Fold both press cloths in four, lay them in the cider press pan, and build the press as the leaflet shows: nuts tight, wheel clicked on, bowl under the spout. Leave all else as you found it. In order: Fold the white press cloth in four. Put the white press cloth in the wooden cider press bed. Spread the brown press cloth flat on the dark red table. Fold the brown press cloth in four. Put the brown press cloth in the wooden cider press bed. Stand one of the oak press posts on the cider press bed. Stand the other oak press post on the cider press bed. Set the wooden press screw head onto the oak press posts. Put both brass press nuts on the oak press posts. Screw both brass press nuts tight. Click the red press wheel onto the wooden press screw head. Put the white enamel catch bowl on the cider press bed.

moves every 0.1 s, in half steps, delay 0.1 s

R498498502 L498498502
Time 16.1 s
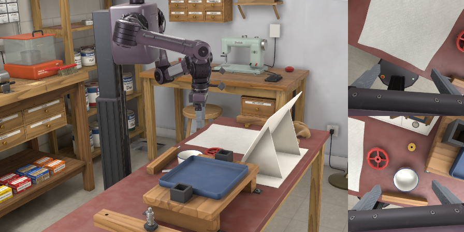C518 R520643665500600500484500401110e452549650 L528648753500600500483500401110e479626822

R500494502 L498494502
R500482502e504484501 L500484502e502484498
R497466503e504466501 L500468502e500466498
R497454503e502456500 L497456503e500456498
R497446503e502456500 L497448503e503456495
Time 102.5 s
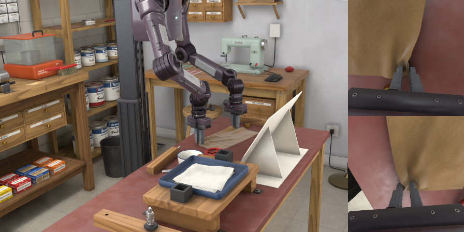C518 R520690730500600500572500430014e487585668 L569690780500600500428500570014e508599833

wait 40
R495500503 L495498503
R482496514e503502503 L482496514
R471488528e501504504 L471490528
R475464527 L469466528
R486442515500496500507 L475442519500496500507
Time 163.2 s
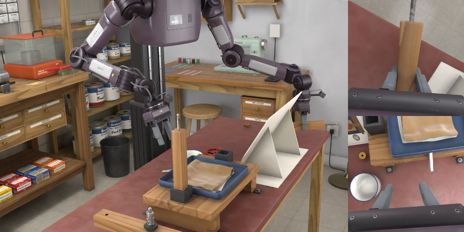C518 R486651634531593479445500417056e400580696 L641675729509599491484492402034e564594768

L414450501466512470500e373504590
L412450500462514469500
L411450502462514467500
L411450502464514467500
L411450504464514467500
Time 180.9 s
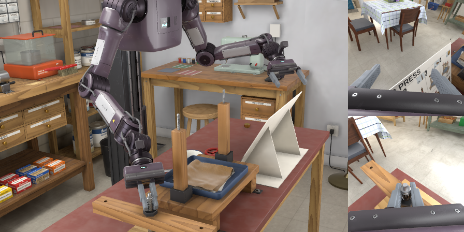C518 R478651509520554418403500476017e423594629 L614611681523550416404500473110e532592769

R499460504e499462496 L499464504e500464498
R499448504e500456498 L499452504e502456498
R499444506e500458500 L499450506e504458499
R499446504e500460500 L499452504e504458499
R500458502e505460497 L499464504e502460498
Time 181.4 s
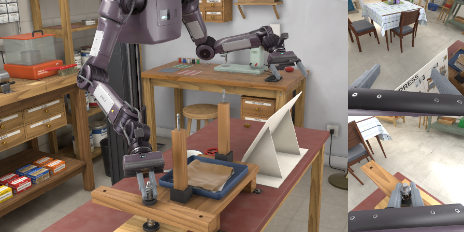C518 R478641509520554418403500476017e422585629 L614601681523550416404500473110e532583769

R500476502e507470495 L499480504e498470498
hold
hold
hold
hold
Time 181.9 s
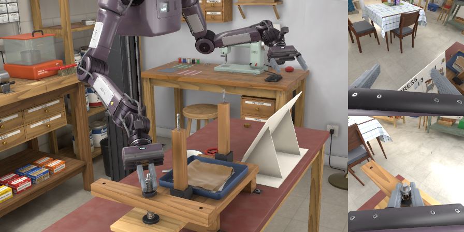C518 R478636509520554418403500476017e423579628 L614596681523550416404500473110e532577769

hold
L499498504 B498498500
B493492500
B487484500
B481475500
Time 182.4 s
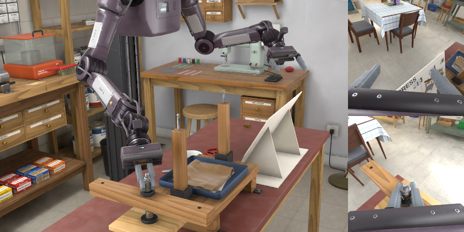C518 R476636508520554418403500476017e421579628 L612597681523550416404499473110e530577769

R490496500 B474468500
B469462501
B465457501
B462454500
B460451500
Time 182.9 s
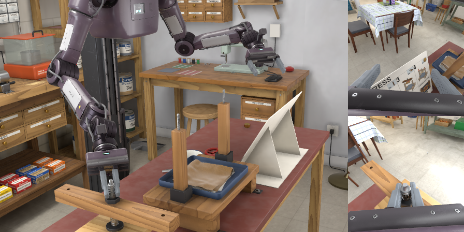C518 R451636499521554418403500475017e398579620 L587596672523550416404499473110e508577761

B459450501
B459449501
B460450500
B462453500
B465457501
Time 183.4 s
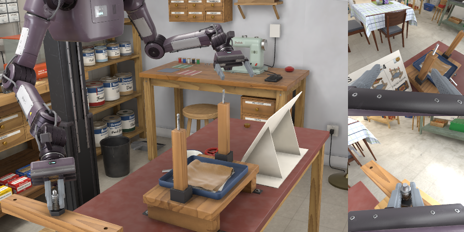C518 R418636486521554419403500475017e365579607 L553596659523550416404500473110e474577748

B469461501
L505500507500500500500 B473467500
B479475500
B485482500
B491489500
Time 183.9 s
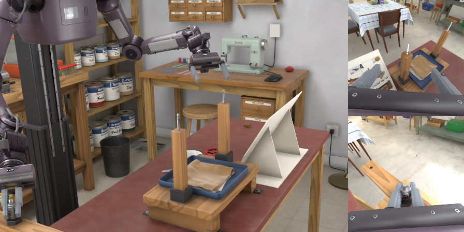C518 R396636478521554419403500475017e341579598 L530596651524550417404500473110e450577739

L503502505
hold
hold
hold
hold
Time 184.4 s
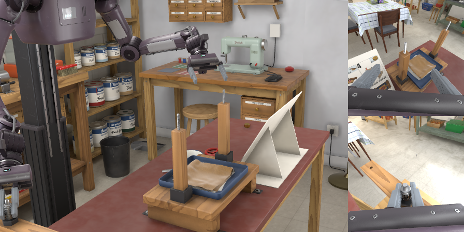C518 R395636478521554418403500475017e338579597 L530597651523550417404500473110e447577738

R514476536500486500500 L493496503
R539456572500472500500
R548448587498468500500
R550450587496466499500
R550452585498466500500
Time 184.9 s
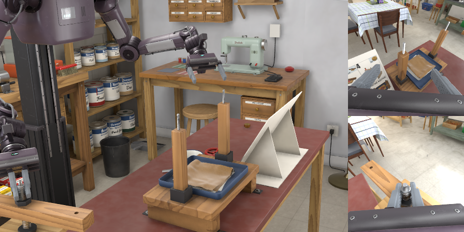C518 R402628492536554424410500457017e330576603 L529596651523550416404500473110e447577738

R547452582500468500500
R545452580498468498500e463476510
R545452582498466498500
R546452584498466500500
R549452583498468500500
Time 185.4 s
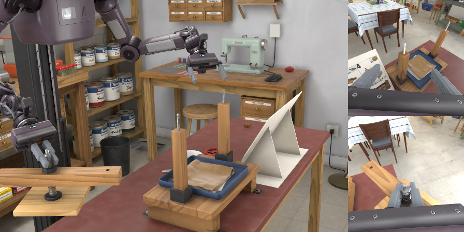C518 R415616514559554440428500430017e318570607 L529596651523550416404500473110e447577738

R553454582498468500500
R553454582498468500500
R554454580498468498500
R554456578500472498500
R554456576500474500500
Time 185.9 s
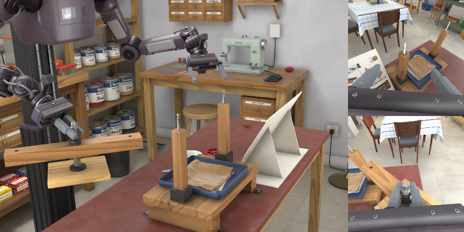C518 R430604536574554460452500412017e314566606 L529596651523550416404500473110e447577738

R556456576498474500500
R557456575498474498500e515504462
R557456573500476498500e522506456
R559458573500476500500
R562458572498474500500
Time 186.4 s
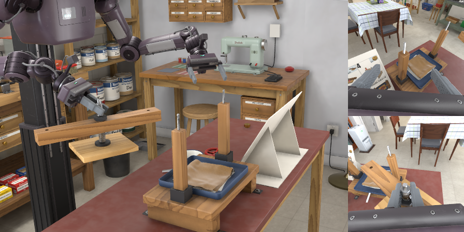C518 R447594556581554479475500403017e317567597 L529596651523550416404500473110e447577738

R560460571498474498500
R560458571500476498500
R559458573500476498500
R558458571498474498500
R558460569498474500500
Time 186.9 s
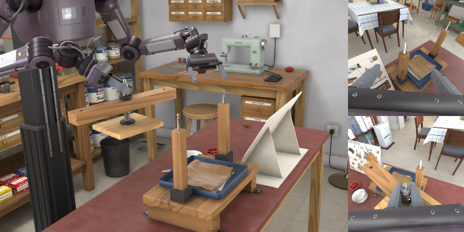C518 R464584576584554499499500400017e331571584 L529596651523550417404500473110e447577738

R559462565500476500500
R560464559500476498500
R562468553500476498500
R562474541500482498500
R563480531500488498500
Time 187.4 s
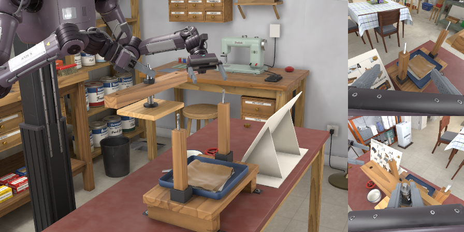C518 R482576592582554518522500402017e356573575 L529596651523550417404500473110e446577738

R563488521
R565492511
R567496501500502500500
R569500493
R570504491
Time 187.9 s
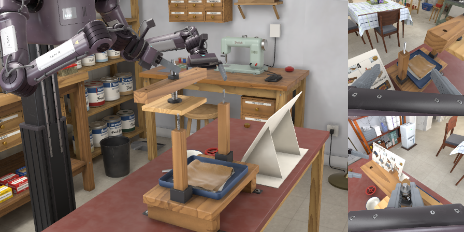C518 R502575596581554521525499403017e376573575 L529596651523550416404500473110e446577738

R568504489
R568502489502504498500
R562502490
R534500493500502500500
R507496495
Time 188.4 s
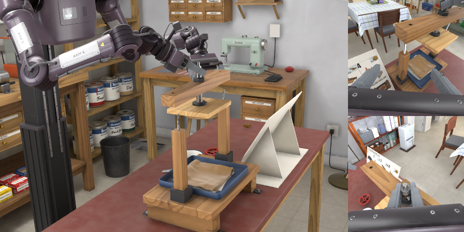C518 R521577593582554520524500403017e392569577 L529597651523550416404500473110e446577738

hold
hold
hold
L498498500
R496496499
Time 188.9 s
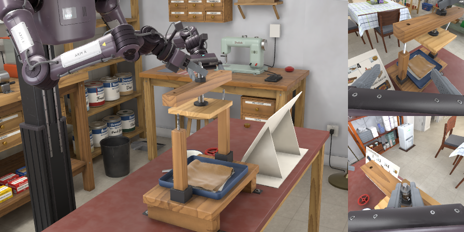C518 R521577593582554520524499403017e393568577 L529596651523550416404500473110e446577738

R495496497
hold
hold
hold
R496498499
R498502500
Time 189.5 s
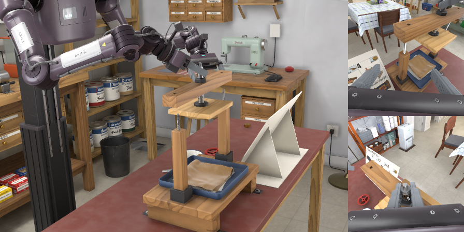C518 R521577592582554520524499403017e393568577 L529596651523550416404500473110e446577738

R498504500
R498506500
R497506497
R497506497502498500500
R498504498
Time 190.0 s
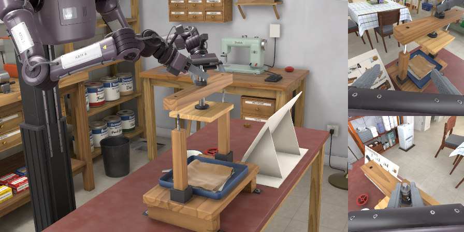C518 R522580592582554520524499403017e392569577 L529596651523550416404500473110e446577738

R498504500
R496506499
R496506499
R497504497
R498504500
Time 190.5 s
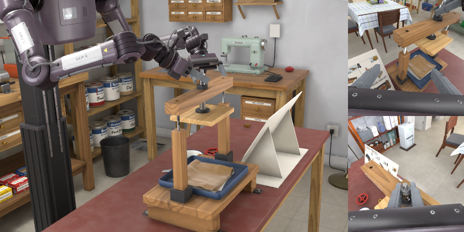C518 R522583592581554521524500403017e393569578 L529596651523550416404500473110e446577738

R496506499
R496506501
R494506499
R496504499
R496506499
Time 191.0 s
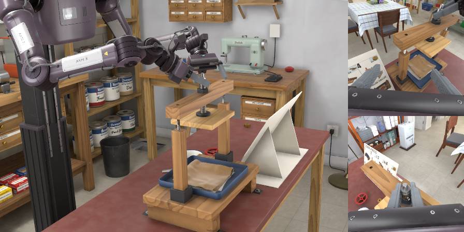C518 R523586592581554521525500403017e392569578 L529596651523550416404500473110e446577738

R496506501
R494506501
R494504501
R494506499
R496506499
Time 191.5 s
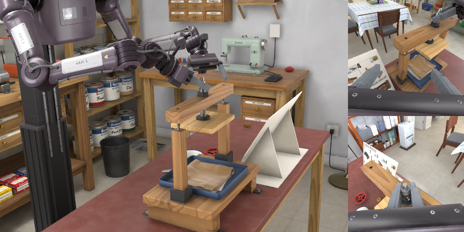C518 R523589592581554521524500403017e391570579 L529596651523550416404500473110e446577738

R496506501
R496506501
R494506501
R494504499
R496504499
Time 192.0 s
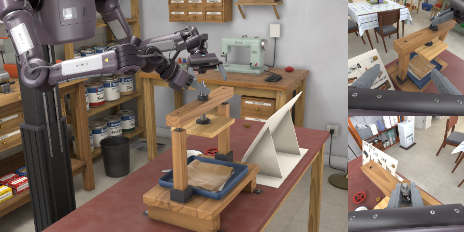C518 R523592592581554521524500403017e391571579 L529596651523550416404500473110e446577738

R496506499
R496506501
R494506501
R494506501
R496506499
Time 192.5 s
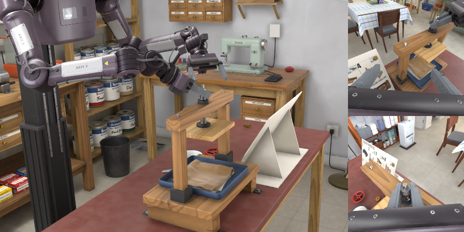C518 R523595592581554521525500403017e390571579 L529596651523550416404500473110e446577738

R496506499
R496504499
R494508499
R494512499
R496512499
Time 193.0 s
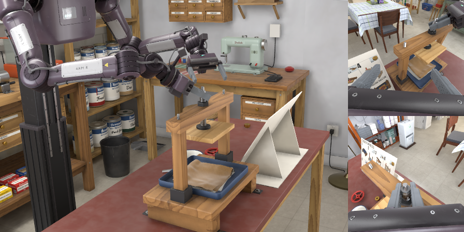C518 R523597592581554521524500403017e390571580 L529596651523550416404500473110e446577738

hold
hold
R496496499500500500500
hold
hold
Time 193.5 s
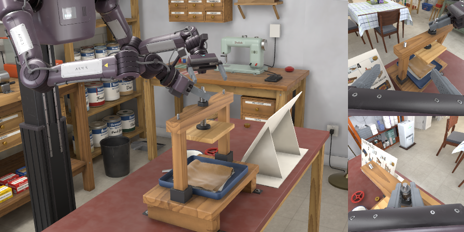C518 R523597591582554521524500403017e390571580 L529597651523550416404500473110e447577738

R496496499
hold
R494494501
hold
hold
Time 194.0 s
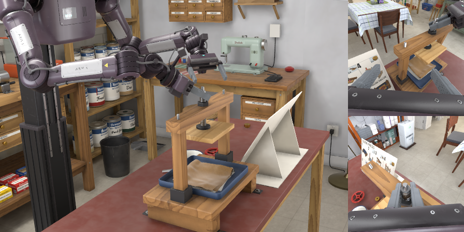C518 R523597592582554521524500403017e390571580 L529596651523550416404500473110e446577738

hold
hold
hold
hold
hold
R496498499500500500533
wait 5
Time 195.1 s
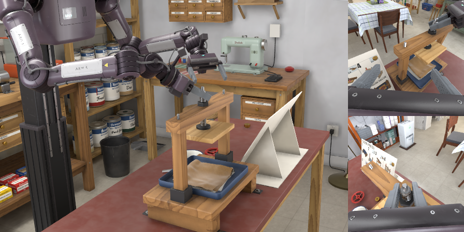C518 R523596591582554521524500403033e390571580 L529596651523550416404500473110e446577738

hold
hold
R496498501
hold
hold
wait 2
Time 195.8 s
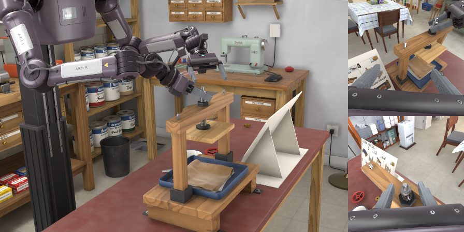C518 R523597592582554521524500403050e390571580 L529596651523550416404500473110e446577738

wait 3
R469482493 L484534533512502501494
R443464487 L472570568526506504488
R435464489503506503500 L468580579530508505500
R438480494509516506500 L468580579530508503481
R442512501514530511500 L468584579530508503500
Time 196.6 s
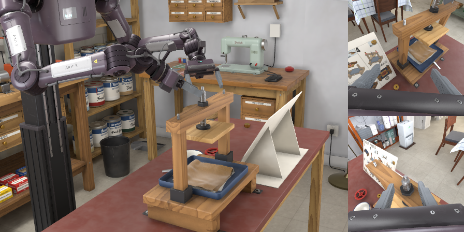C518 R513591590581555520523502403050e382573577 L525609663519562424403501477109e445575745

R445538508519542515500 L470582577530506505491
R444550512523548516500 L472582578530506505500
R444552514523548517500 L470580579530508503493e494490519
R442552513523548517500 L470580579530508503500
R440552513523548517500 L470578577530508505494
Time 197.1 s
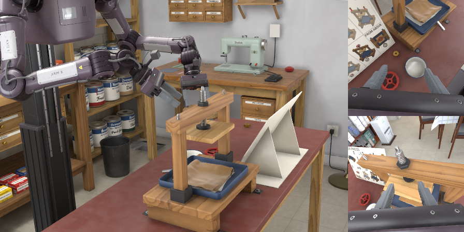C518 R498601592577564500483520404050e368580586 L517632685512582444401504485078e441571754

R442552513521548517500 L470578579530506505500
R442552513521548517500 L470578579530506503494
R440552513523548517500 L470578579530508503500
R439552515523548516500 L470578579530508503493
R441552517521548517500 L470576579530506503500
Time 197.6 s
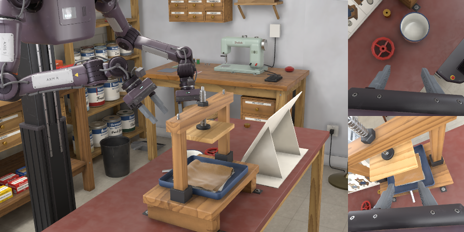C518 R482615596560578483438532428050e359582593 L509655707505595468400503493066e441567759

R439552515521548517500 L470576579530506503494
R439552515523548517500 L472576580530508503500
R438552519523548517500 L473570574528506502500
R440550519521546517500 L480546551520504503500
R438552519523546517500 L488522526510502500500
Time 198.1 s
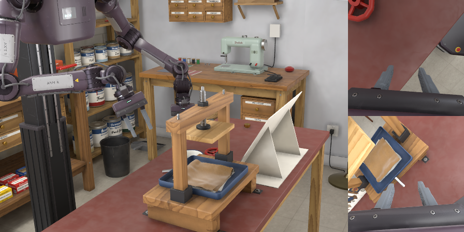C518 R466630601537590478409531472050e357583596 L502676729501600495400501500053e442567759

R438550521523548517500 L494506509504500499500
R438550521523548517500
R440550521523548517500
R440550521521548517500
R440550521521546517500
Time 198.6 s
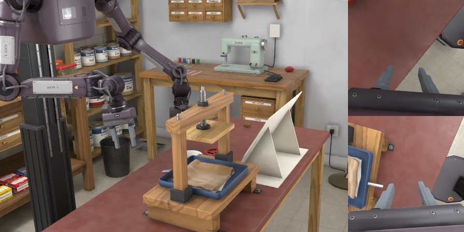C518 R449645607513598488404515521050e354585609 L500680733500600500400500501053e442567758

R444546520521542515500
R464526514512526509500
R487506505503510503500
hold
hold
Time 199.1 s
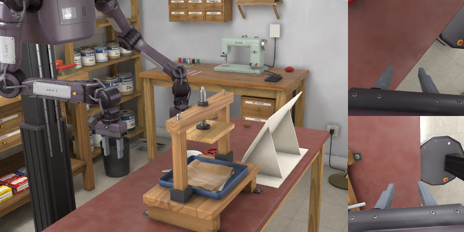C518 R438654611500600500414500551050e352585621 L500680733500600500400500501053e442568758

hold
hold
R500500500 L498496500
R500498498 L498496498
hold
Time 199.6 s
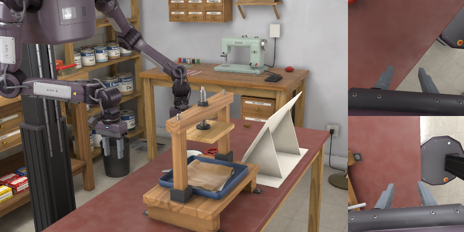C518 R439654611500600500414500551050e352585621 L501679733500600500400500501053e442568758

hold
R498500500
hold
B501502500
B504507500
B508515500
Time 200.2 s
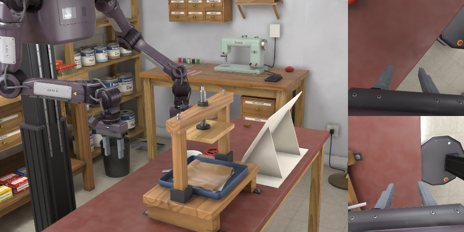C518 R439654611500600500414500551050e352585621 L501679733500600500400500501053e442568758

B512523499
B516530499
B519537499
L500500502 B522543499
B525548499
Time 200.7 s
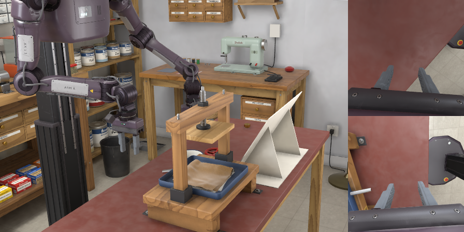C518 R454654620500600500414500551050e366585629 L517679742500600500400500501053e456568766

B527551499
B529554499
B530556499
B530557499
B530556499
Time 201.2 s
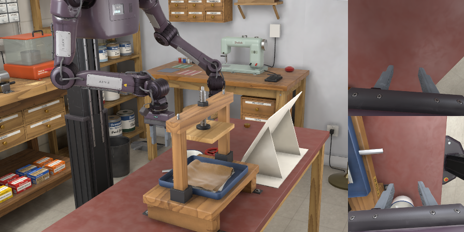C518 R483654638500600500414500551050e393585646 L545679759500600500400500502053e484568783

B529555499
B528552499
B526548499
B523544499
B520539499
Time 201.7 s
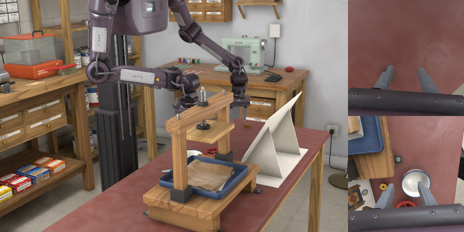C518 R511654655500600500414500552050e422585664 L574680775500600500400500502053e513567800

B517532499
B513525499
B509518499
B505510500
hold
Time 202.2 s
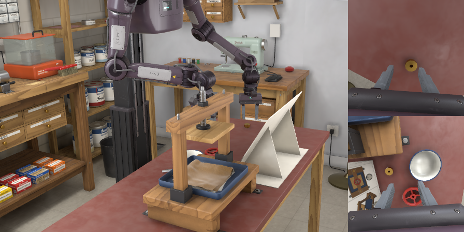C518 R525654663500600500415500552050e437585674 L588680784500600500400500502053e529567810

hold
hold
hold
hold
hold
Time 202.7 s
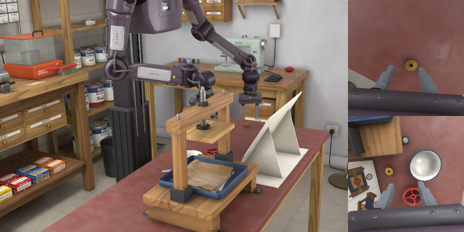C518 R525654663500600500415500552050e438585674 L588679784500600500400500502053e530567810

hold
hold
hold
hold
R517532488
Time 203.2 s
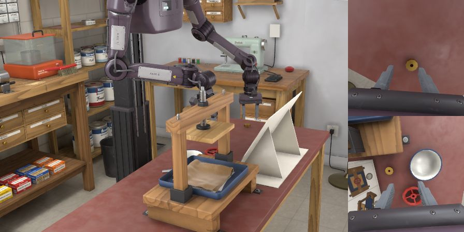C518 R525654663500600500415500552050e438585674 L588679784500600500400500502053e530567810

R534566477
R541576474500498500500
R542576471
R540574470500498498500
R536568475500498498500
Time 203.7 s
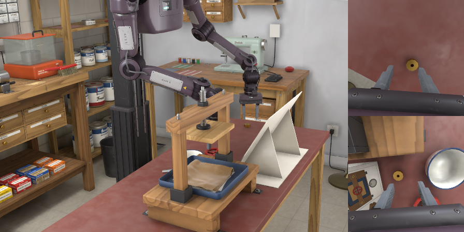C518 R535672657499600500414499551050e452586678 L588679784500600500400500502053e530568810

R522540486
R505512495
hold
hold
hold
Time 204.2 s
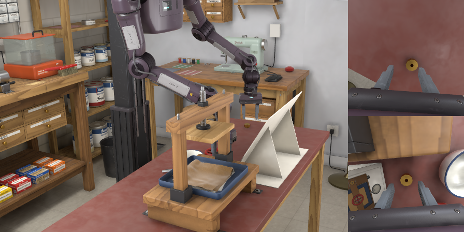C518 R539680654500600500414500551050e462585677 L588679784500600500400500502053e530567810

R498514500e505500489 L486514499500498500500
R498528500e510500482 L476528499
R498536500e518498486 L478536497
R496538499 L488538499
R498532500 L496532499
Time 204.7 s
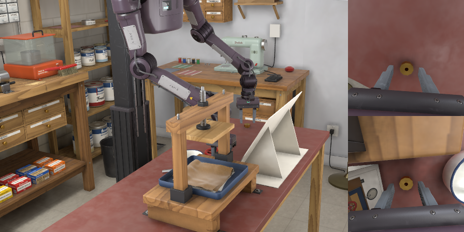C518 R539686654500600500414500551050e464585675 L585686784500600500400500501053e529569809

R498524500 L498524500
R498512500 L498512500
hold
R498498500
R498500500500500500460 L498496502500500500460
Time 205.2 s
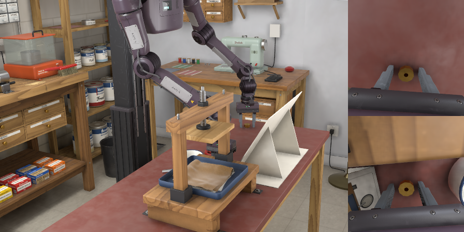C518 R539691654500600500414500551050e467584674 L584691783500600500400500501053e530571805

R498500500500500500460 L498498500500500500460
R498498500500500500460 L500498500500500500460
L498498500
R498498500500498500460 L498498500500500500460
R498498500500498500469 L496498499500500500468
